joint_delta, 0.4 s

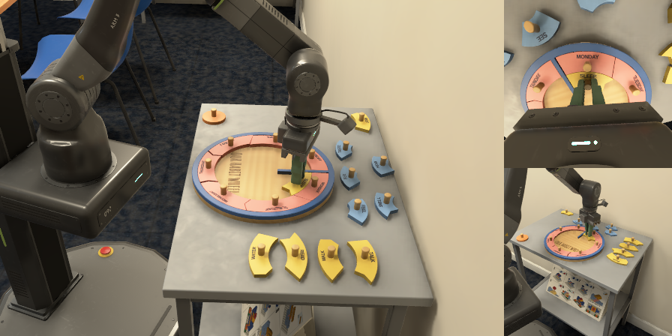R joints -16 40 88 0 52 17, 548 72 36, 0 0 -100, -1 -100 0, 12. Torso joints 361. Camera 747 -783 681, -27 77 -59, 94 34 2

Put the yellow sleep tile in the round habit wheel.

R500501499500501496512
